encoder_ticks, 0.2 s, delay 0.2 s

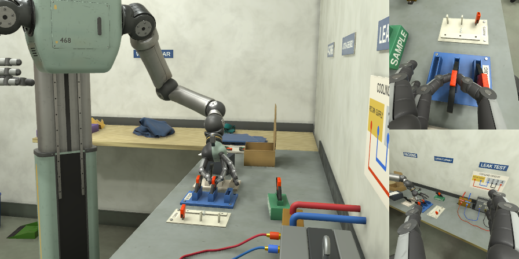R joints -14 45 30 116 -65 35 122, 451 -267 436, 42 91 -7, 89 -40 21, 126, tips 0 -75 145, 23 74 147, 0 74 147, -23 74 147. L joints -31 32 20 102 -53 -13 102, 384 363 70, 55 -38 -75, -66 -75 -9, 2, tips 0 11 143, 23 -78 144, 0 -9 145, -23 -78 145. Torso joints 906. Base. Camera 1595 -495 477, -83 53 -15, 54 84 0
1892,2561,2388,3369,1305,2443,3431,126,0,-75,145,23,74,147,0,74,147,-23,74,147,1696,2410,2280,3208,1441,1899,3210,2,0,11,143,23,-78,144,0,-9,145,-23,-78,145,906,0,0,2048

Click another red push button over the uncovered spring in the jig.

1897,2561,2386,3372,1307,2439,3437,126,0,-75,145,23,74,147,0,74,147,-23,74,147,1703,2410,2270,3194,1441,1890,3207,0,0,-15,129,23,-78,144,0,30,118,-23,-78,145,905,0,0,2048
